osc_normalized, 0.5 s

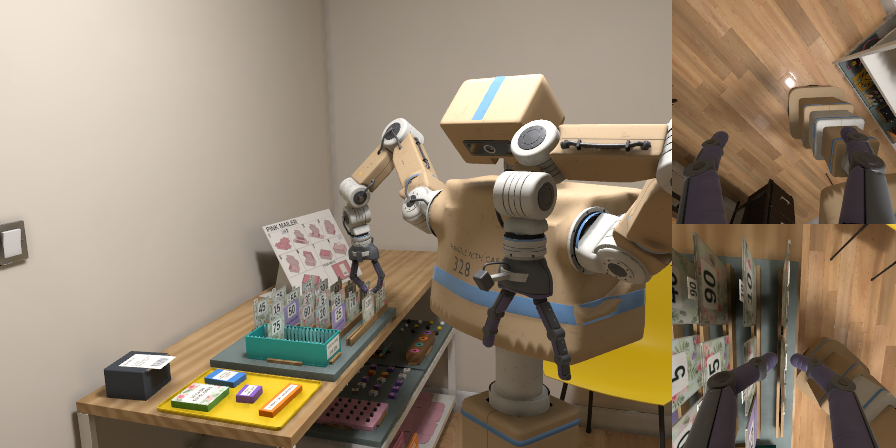R -14 -621 130, -18 -5 -98, -62 78 7, 14, tips 0 -15 146, 0 15 146. L 287 291 295, 0 0 -100, 0 -100 0, 126, tips 0 75 146, 0 -74 147. Base. Camera 941 928 659, -47 -86 -18, -87 49 -5

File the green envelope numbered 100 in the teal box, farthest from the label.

[0.002, 0.001, -0.005, 0.000, 0.000, 0.000, 0.93, 0.000, 0.039, 0.000, 0.000, -0.033, 0.000, 0.000, 0.000, 0.000, 0.000, 0.000, 0.000, -1.00, 0.000, 0.000, 0.000, 0.000, 0.000, 0.000, 0.000, 0.000, 0.000]
